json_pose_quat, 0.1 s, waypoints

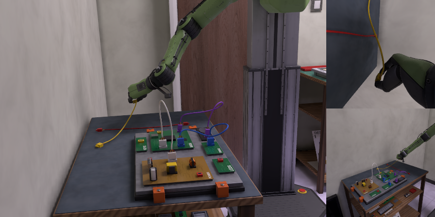R 97 -697 878, -80 -21 -56, 30 -95 -7, 4, tips 18 35 124, 18 63 126, 7 45 63, -10 43 56. Base. Camera 1671 -613 1271, -96 3 -27, 4 100 -5
{"arm": {"position": [0.097, -0.697, 0.878], "rotation": [0.043, 0.869, 0.150, -0.469], "gripper": 0.004, "thumb": [0.018, 0.035, 0.124], "index": [0.018, 0.063, 0.126], "middle": [0.007, 0.045, 0.063], "ring": [-0.010, 0.043, 0.056]}, "base": [0.000, 0.000, 0.000]}

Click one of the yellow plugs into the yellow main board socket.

{"arm": {"position": [0.097, -0.697, 0.839], "rotation": [0.047, 0.871, 0.151, -0.465], "gripper": 0.000, "thumb": [0.019, 0.054, 0.117], "index": [0.019, 0.042, 0.119]}}
